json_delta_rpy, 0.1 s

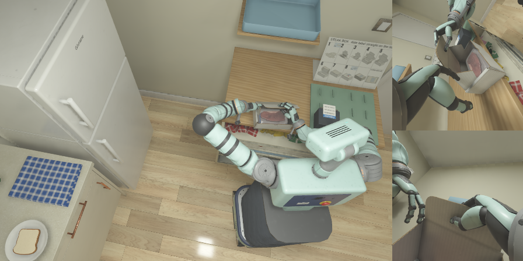R 442 35 1078, 71 63 -31, 40 1 92, 0, tips 16 38 103, 18 48 105, 3 44 106. L 458 188 1039, 42 -8 -90, -15 98 -16, 69, tips 13 -6 104, 18 -73 105, 12 -101 102. Base. Camera -258 495 2250, 44 0 -90, -3 -100 -1

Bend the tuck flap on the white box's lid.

{"right": {"position": {"x": -0.1, "y": 0.3, "z": 0.0}}, "left": {"position": {"x": 3.8, "y": 5.3, "z": -1.9}, "rotation": {"roll": -1.9, "pitch": 3.3, "yaw": 0.5}, "grip": 0.66, "middle": {"middle_x": -0.2, "middle_y": 3.4, "middle_z": -1.5}}}
